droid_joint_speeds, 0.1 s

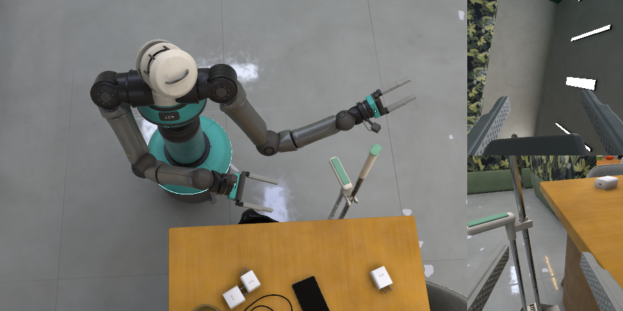R joints 36 -10 -53 97 -139 52 -5, 352 318 815, 21 94 -29, 96 -25 -11, 80. L joints 28 24 90 90 80 7 -1, 36 787 888, -29 90 32, -25 -39 89, 80. Torso joints 25. Camera 850 248 2473, -36 -3 -93, 4 100 -4

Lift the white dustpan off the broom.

[0.10, -0.03, -0.16, -0.17, 0.00, -0.26, 0.03, 0.00, -0.90, -0.13, -0.09, 0.06, -0.87, -0.18, 1.60, 0.00, -0.011]
